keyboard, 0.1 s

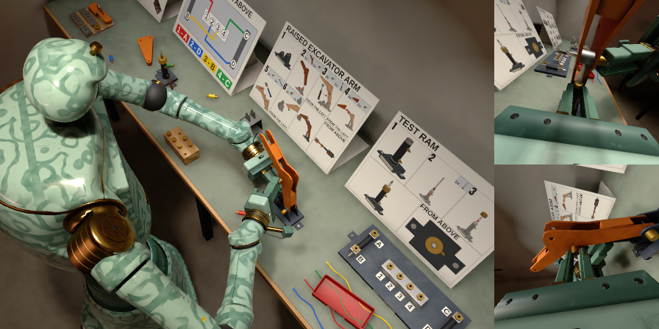R 78 1094 645, 40 14 91, 16 96 -22, 13. L 102 1155 667, 60 15 -79, -80 0 -61, 14. Base. Camera 1267, 0 84 54, 100 0 0

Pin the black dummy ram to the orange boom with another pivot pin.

R> z11 L> x14
